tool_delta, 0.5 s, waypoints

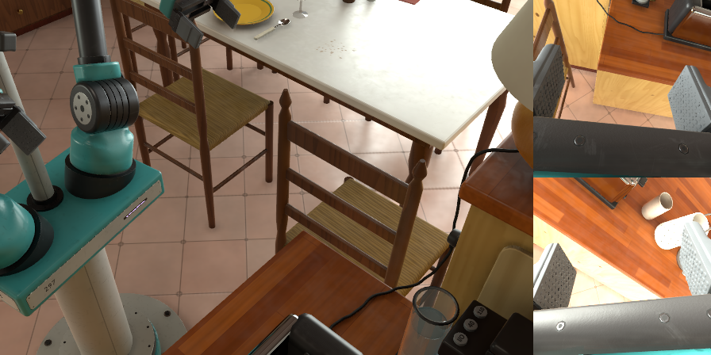R -344 498 585, 70 56 -45, -6 -58 -81, 94. L -99 539 975, 70 42 -58, -63 -4 -78, 94. Camera 985, 0 69 72, 100 0 0

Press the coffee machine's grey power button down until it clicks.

R515498524501501504500
